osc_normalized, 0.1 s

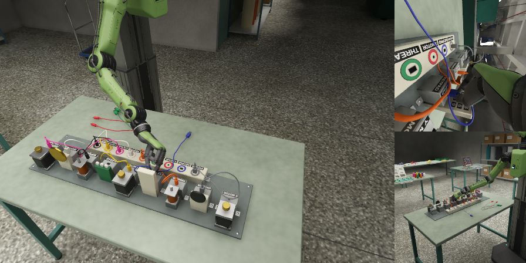R 502 -571 108, 27 -74 -62, 95 32 3, 0, tips 14 39 124, 16 56 125, 7 45 64, -10 42 57. Base. Camera 959 -962 796, -41 63 -66, 84 54 -1

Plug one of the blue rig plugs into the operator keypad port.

[0.000, 0.016, 0.008, 0.000, 0.000, 0.000, 0.69, -0.001, -0.027, 0.004, -0.002, 0.027, 0.001, 0.000, 0.007, 0.018, 0.000, 0.004, 0.010, 0.000, 0.000, 0.000]
